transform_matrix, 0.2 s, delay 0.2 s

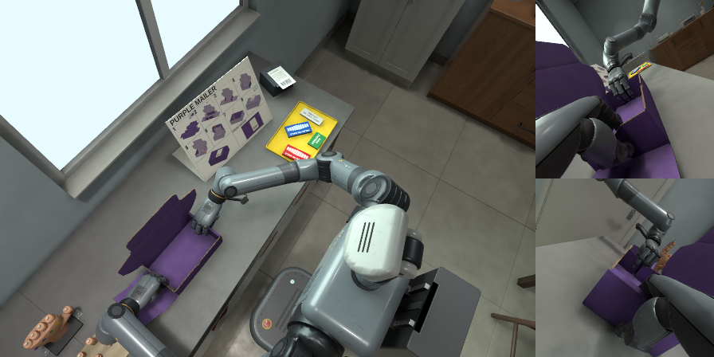R 518 13 22, 1 23 -97, 4 97 23, 3, tips 16 38 122, 24 57 125, 6 58 124, -14 59 121. L 519 249 38, -3 -37 -93, -18 92 -36, 0, tips 17 -41 123, 24 -54 125, 6 -45 64, -14 -43 56. Camera 189 248 1232, 19 -40 -90, -83 -55 6
right matrix: -0.999 0.039 0.008 0.518 0.040 0.971 0.234 0.013 0.002 0.234 -0.972 0.022; gripper: 0.003; thumb: 0.016 0.038 0.122; index: 0.024 0.057 0.125; middle: 0.006 0.058 0.124; ring: -0.014 0.059 0.121
left matrix: -0.983 -0.184 -0.027 0.519 -0.161 0.916 -0.368 0.249 0.092 -0.357 -0.930 0.038; gripper: 0.000; thumb: 0.017 -0.041 0.123; index: 0.024 -0.054 0.125; middle: 0.006 -0.045 0.064; ring: -0.014 -0.043 0.056

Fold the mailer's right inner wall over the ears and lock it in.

right matrix: -0.999 0.041 0.004 0.520 0.041 0.976 0.212 0.013 0.005 0.212 -0.977 0.019; gripper: 0.000; thumb: 0.019 0.058 0.114; index: 0.023 0.041 0.118; middle: 0.006 0.050 0.120; ring: -0.014 0.051 0.118
left matrix: -0.983 -0.183 -0.030 0.518 -0.160 0.916 -0.368 0.250 0.095 -0.356 -0.929 0.032; thumb: 0.019 -0.054 0.118; index: 0.023 -0.037 0.117; ring: -0.013 -0.042 0.056
